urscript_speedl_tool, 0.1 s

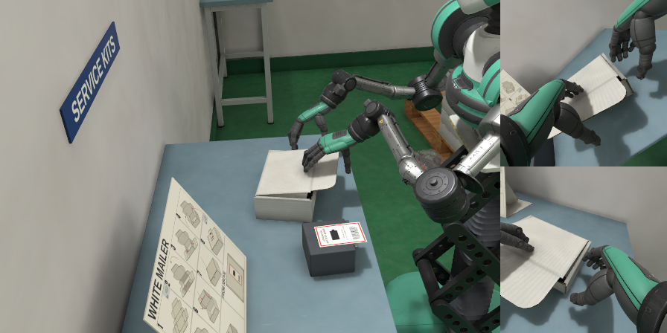R 115 898 1453, -4 90 -43, -100 -1 8, 73, tips 15 4 125, 22 95 125, 4 89 125, -12 90 122, -27 91 109. L 153 883 1312, -15 99 2, 98 16 -14, 96, tips 15 12 123, 21 -104 125, 4 -106 125, -13 -106 122, -28 -102 103. Base. Camera 1830, -4 55 83, 100 7 0

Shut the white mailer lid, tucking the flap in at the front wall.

speedl(in_tool([0.000, 0.000, 0.000, 0.00, 0.00, 0.00]), a=5) # right
rq_move(62) # right
set_thumb([0.000, 0.000, 0.000]) # right
set_index([-0.009, -0.012, 0.000]) # right
set_middle([0.000, 0.000, 0.000]) # right
set_ring([0.000, 0.000, 0.000]) # right
set_little([0.000, 0.000, 0.000]) # right
speedl(in_tool([-0.031, 0.009, -0.110, 0.21, -0.01, 0.07]), a=5) # left
rq_move(0) # left
set_thumb([0.000, 0.000, 0.000]) # left
set_index([0.000, 0.000, 0.000]) # left
set_middle([0.000, 0.000, 0.000]) # left
set_ring([0.000, 0.000, 0.000]) # left
set_little([0.000, 0.000, 0.000]) # left
set_base([0.000, 0.000, 0.00])
